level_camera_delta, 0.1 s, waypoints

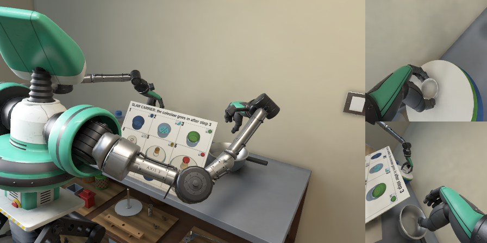R 199 370 975, -12 90 42, -27 -44 86, 39, tips 15 20 125, 21 74 125, 4 74 125, -13 75 121, -27 77 109. L -125 475 1371, -1 100 -1, -73 -1 -68, 52, tips 15 -13 124, 24 -81 125, 6 -79 125, -10 -43 56, -22 -42 51. Base. Camera 617, 2 35 94, 100 -5 0

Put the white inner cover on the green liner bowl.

R500500500500500500501t500499499i500500500m500500500r500500500l500500499 L500512500499501499485t501483498i499510499m500509498r500500500l501500500 B500500500
